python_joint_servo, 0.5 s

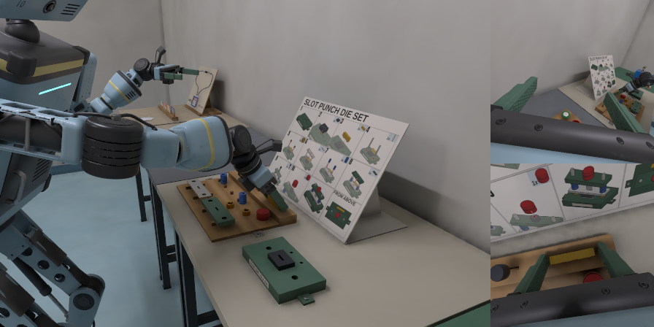R joints 105 14 -94 66 -119 52 41, 697 -43 842, 51 20 -84, 36 -93 0, 81. L joints 6 49 59 107 115 -62 134, 421 552 1109, 89 -44 -7, -44 -90 -4, 110. Torso joints 412. Camera 596 -922 1260, 3 94 -34, 100 -4 -2
right.servo_j([1.829, 0.252, -1.649, 1.153, -2.070, 0.903, 0.718])
right.gripper.move(0.081)
left.servo_j([0.108, 0.859, 1.036, 1.869, 1.999, -1.073, 2.342])
left.gripper.move(0.110)
torso.move(0.412)

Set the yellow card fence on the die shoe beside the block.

right.servo_j([1.843, 0.258, -1.642, 1.167, -2.064, 0.918, 0.718])
right.gripper.move(0.057)
